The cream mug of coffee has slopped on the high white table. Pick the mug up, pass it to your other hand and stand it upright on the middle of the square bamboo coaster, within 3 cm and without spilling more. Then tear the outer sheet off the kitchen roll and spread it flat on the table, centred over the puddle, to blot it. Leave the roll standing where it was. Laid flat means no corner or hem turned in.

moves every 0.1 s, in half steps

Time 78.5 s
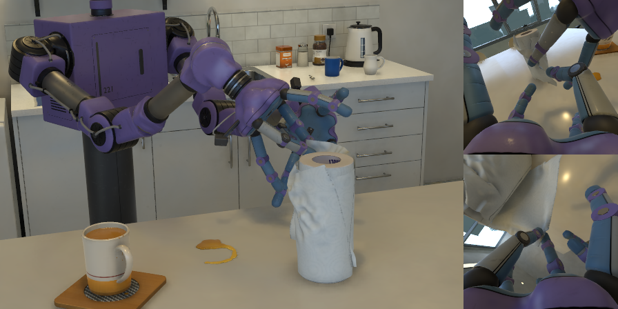C517 R537607598572563471545489588000t500493681i615500677m500510684r384500677 L538613614489514402412452503037t500529679i646500657m500472679r355500659

hold
hold
L499502494500500502500
L498504486498498502500
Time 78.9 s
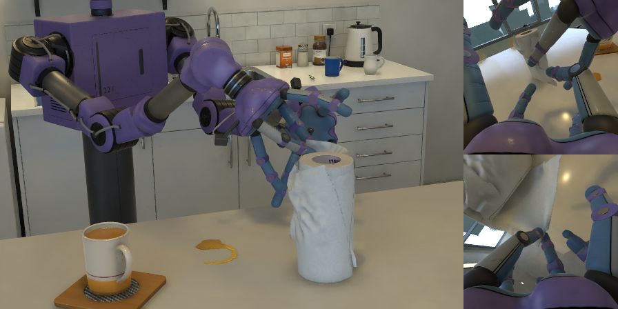C517 R537607598572563471545489588000t500493681i615500677m500510684r384500677 L538614613489514402412452503037t500529679i646500657m500472679r355500659

L495506472499496504500
L494506463497496507500
L495506456497496507500
L495508456497494505500
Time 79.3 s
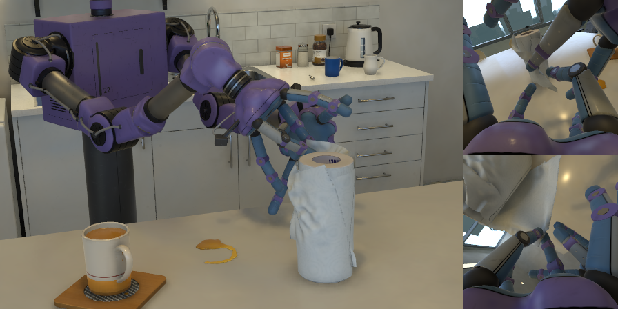C517 R537607598572563471545489588000t500493681i615500677m500510684r384500677 L537615605491511401415448502037t500529679i646500657m500472679r355500659

L497506458498492502500
L498506462498492502500
L501506467498494502500
L502506473500494500500
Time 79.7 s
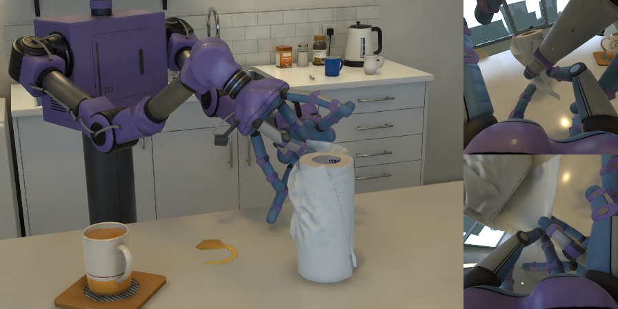C517 R537607598572563471545489588000t500493681i615500677m500510684r384500677 L537616597495510401415447499037t500529679i646500657m500472679r355500659

L503504481
L500502488
hold
L500500498500498500500
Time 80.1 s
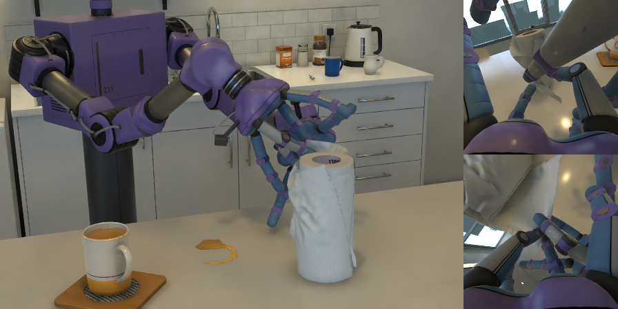C517 R537607598572563471545489588000t500493681i615500677m500510684r384500677 L537617595497510401415447498037t500529679i646500657m500472679r355500659

hold
L500500500
hold
hold
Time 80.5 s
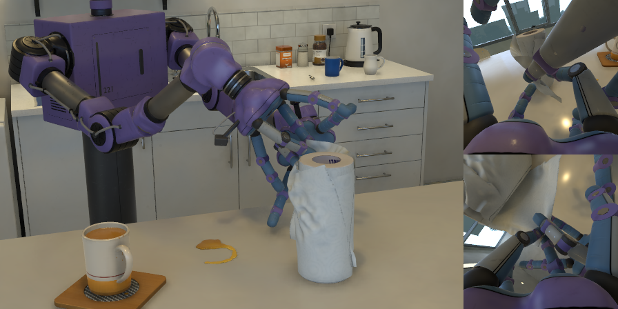C517 R537607598572563471545489588000t500493681i615500677m500510684r384500677 L537617595497510401415447497037t500529679i646500657m500472679r355500659

hold
Lt500495500m500505500r499500499
hold
Lt500495500m500505500
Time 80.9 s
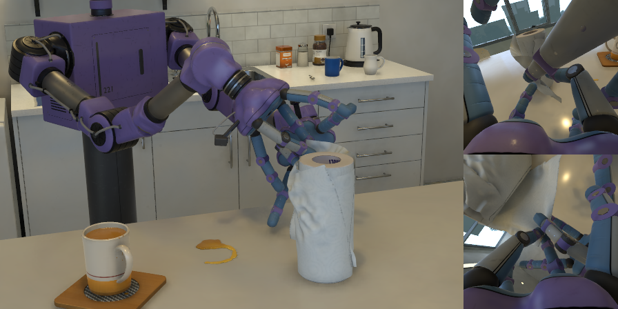C517 R537607598572563471545489588000t500493681i615500677m500510684r384500677 L537617595497510401415447497030t500524679i646500657m500475679r356500659

Lt500495500m500506500
Lt500495500m500506500r498500498
Lt500495500m500506500
Lt500495500m500506499
